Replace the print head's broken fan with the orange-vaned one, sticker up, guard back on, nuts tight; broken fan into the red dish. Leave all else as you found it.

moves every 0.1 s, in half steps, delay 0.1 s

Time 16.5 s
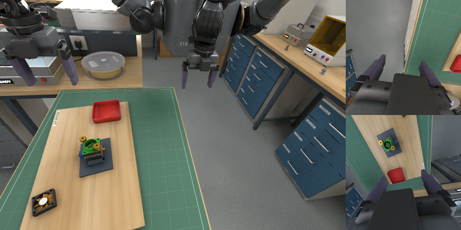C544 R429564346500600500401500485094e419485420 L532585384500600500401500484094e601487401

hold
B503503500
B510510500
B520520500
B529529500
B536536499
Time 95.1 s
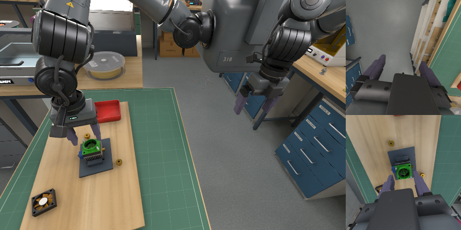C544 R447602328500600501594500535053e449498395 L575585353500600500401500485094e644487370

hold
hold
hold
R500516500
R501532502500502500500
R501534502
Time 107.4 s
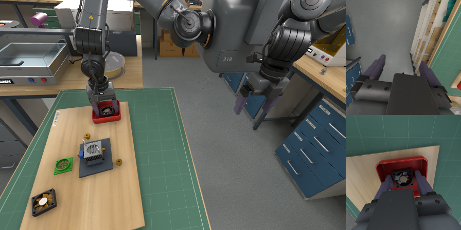C544 R442622380500600500594500535064e448501435 L575585353500600500401500485094e644487370

R498444488500498500500
R494442461500496500500
R486444433500494500500
R483458410500494500500e477510447
R482474403500494500500
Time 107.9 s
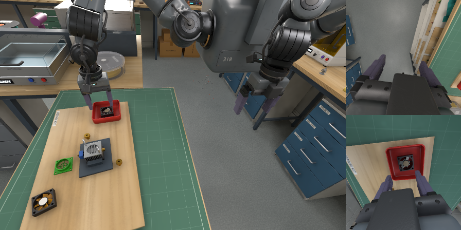C544 R440607372500600500593500537064e451496434 L575585353500600500401500485094e644487370

R483486397500494500500
R481492396500494500500
R483496397500492500500
R481498399500492500500
R481500399500494500500
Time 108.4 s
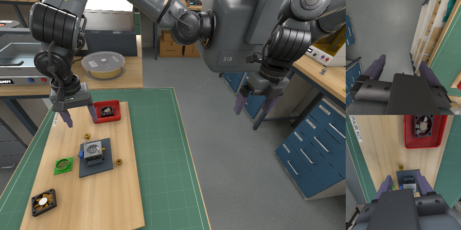C544 R435603344500600500590500543064e444503412 L575585353500600500401500485094e644487370

R483500400498494501500
R483500407498494501500e504532417
R484500415500494500500
R485502416
R484508412498494501500
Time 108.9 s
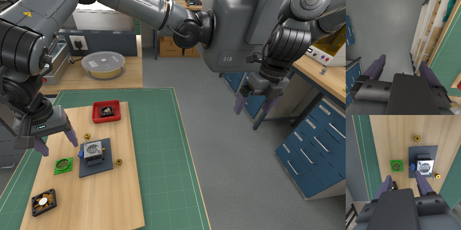C544 R430603318501600501588499548064e444511388 L575585353500600500401500485094e644487370

R486514411498494501500
R486526413498494501500
R488540419498494501500
R491550442498494501500
R495552468498494501500
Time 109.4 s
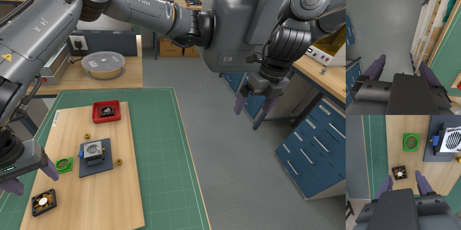C544 R426609295500600500585499552064e457515361 L575585353500600500401500485094e644487370

R495540488
R497526497
R499512498
hold
hold
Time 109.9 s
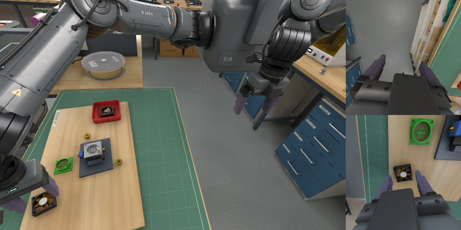C544 R425618290500600500584500554064e460522356 L575585353500600500401500485094e644487370

hold
hold
R500516500
R500530500
R498532501
R500522500500502500500
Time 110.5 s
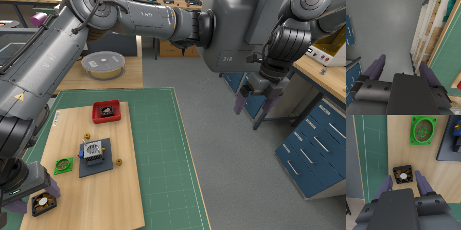C544 R425621290500600500584500554064e459523356 L575585353500600500401500485094e644487370

R500512500
R500504500
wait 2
R500500500500500500460
R500500500500500500460
R500500500500500500460
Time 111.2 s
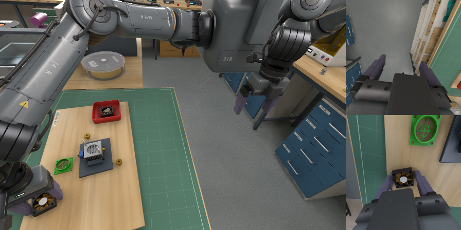C544 R425625290500600500584500553064e459525355 L575585353500600500401500485094e644487370

hold
R500500500500500500460
R500500500500500500460
R500500500500500500490
R500500500500500500490
R500490500500500500490
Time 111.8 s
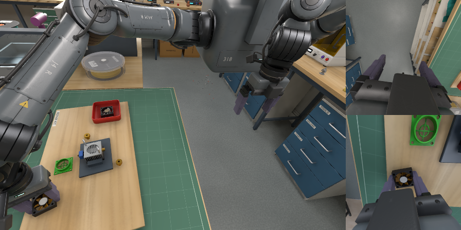C544 R425625290500600500584500554049e459525355 L575585353500600500401500485094e644487370

R500474500
R503454503500504500500
R507434512500508500500
R514424527502510499500
R524428545502510499500
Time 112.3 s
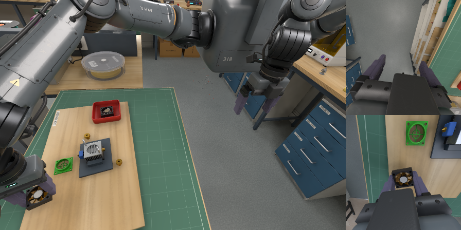C544 R426613292500600499587501550049e459519358 L575585353500600500401500485094e644487370

R535444562502510499500
R542464576503510500500e455476587
R546480581503512500500
R548492583502512499500e459498586
R547498578502510499500e471494578
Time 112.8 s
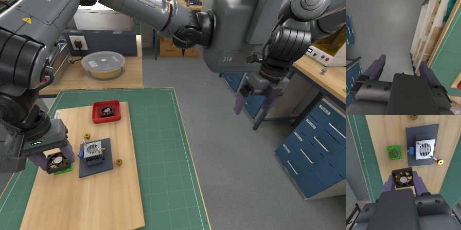C544 R437601311500600500591500541049e448510379 L575585353500600500401500485094e644487370

R543502571502508499500e479494566
R534504560502508499500e491486552
R525504546e498482538
R517506530500504500500e499492524
R509512514
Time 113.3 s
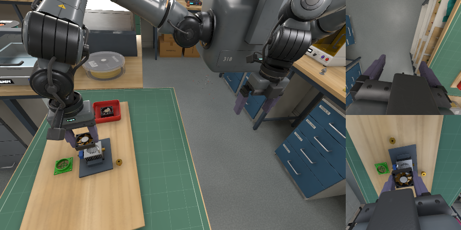C544 R447602327500600500594500535049e444507396 L575585353500600500401500485094e644487370

R501512504
R500504500
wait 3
R500500500
hold
hold
R502502499
R500504497
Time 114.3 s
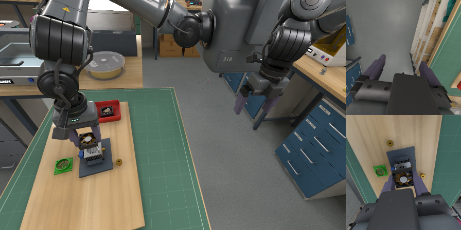C544 R447603328500600500594500534049e443507398 L575585353500600500401500485094e644487370

R499506498
R500506500
R500506500
R500506500
R500506500
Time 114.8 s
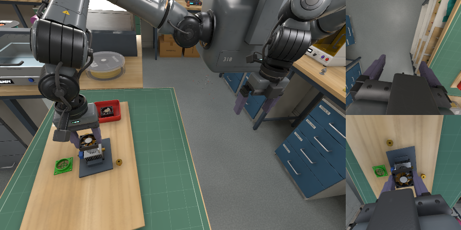C544 R447605327500600500594500534049e443508397 L575585353500600500401500485094e644487370

R500506500
hold
hold
hold
R500506500
R500514500
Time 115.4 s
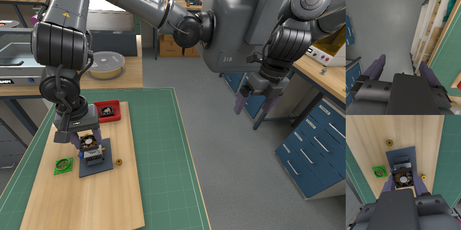C544 R447606327500600500594500534049e443509397 L575585353500600500401500485094e644487370

R500518500
R500518500
R500518500
R500518500
R500516500
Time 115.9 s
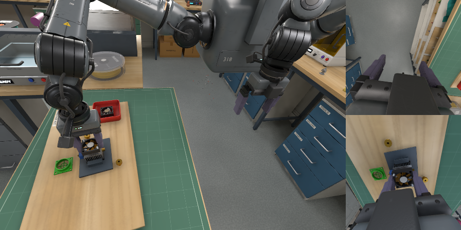C544 R447611327500600500594500534049e442511396 L575585353500600500401500485094e644487370

R500514500
R500508500
hold
hold
R500502500500500500510
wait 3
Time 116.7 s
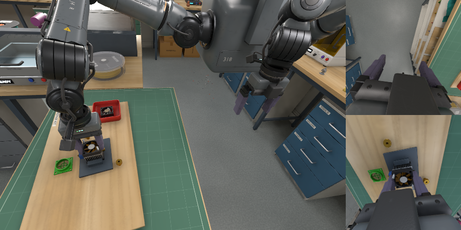C544 R447613327500600500594500534049e441513395 L575585353500600500401500485094e644487370

hold
hold
R500492500
R500476500
R500462500
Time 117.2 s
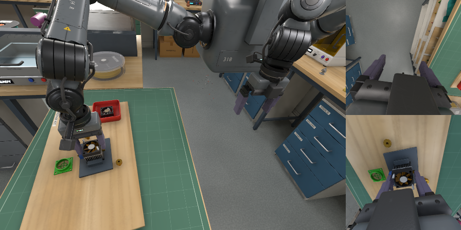C544 R447612327500600500594500534059e441512395 L575585353500600500401500485094e644487370

R499456498
R481464492
R452476480
R432490471
R421498467
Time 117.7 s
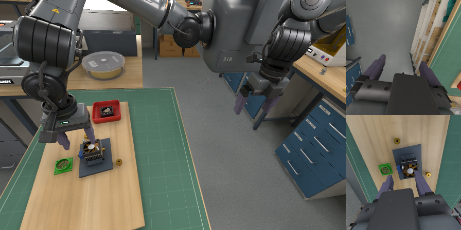C544 R440603324500600500594500534059e444508395 L575585353500600500401500485094e644487370

R426514470
R444540476
R464558485
R484560493
R495548497
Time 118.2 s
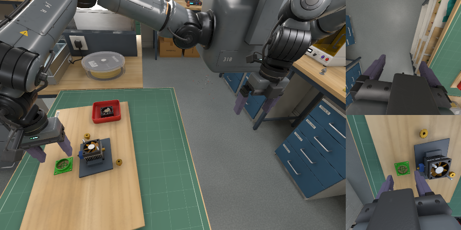C544 R425612318500600500594500534059e445512385 L575585353500600500401500485094e644487370

R500534500
R500520500
hold
hold
hold
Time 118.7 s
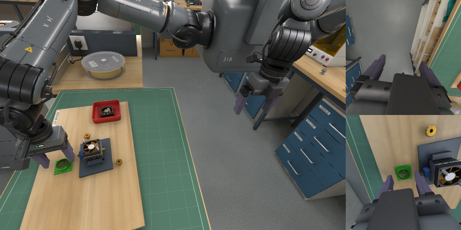C544 R425618318500600500594500534059e444517384 L575585353500600500401500485094e644487370

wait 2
R500514500500500500494
R501526502
R501526502
R500518500
R499510498
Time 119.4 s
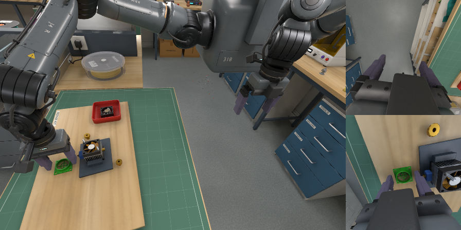C544 R425623318500600500594500534059e443519383 L575585353500600500401500485094e644487370

hold
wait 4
R500500500500500500460
R500500500500500500460
R500500500500500500460
R500500500500500500460
